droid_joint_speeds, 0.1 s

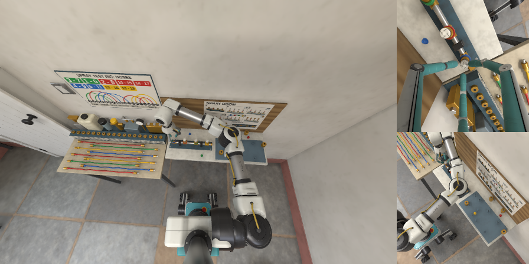R joints 93 -2 -80 68 -99 97 132, 549 185 108, 7 0 -100, -45 89 -3, 27, tips 0 -20 199, 17 10 199, -17 11 199. Torso joints 282. Base. Camera 125 -1 980, 47 1 -88, 1 -100 0

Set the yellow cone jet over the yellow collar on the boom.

[0.01, 0.45, 0.06, 0.52, 0.12, 0.10, -0.06, 0.91, 0.000, 0.000, 0.000, 0.000, 0.000, 0.000, 0.000, 0.000, 0.000, 0.000, 0.000, 0.000, 0.00]
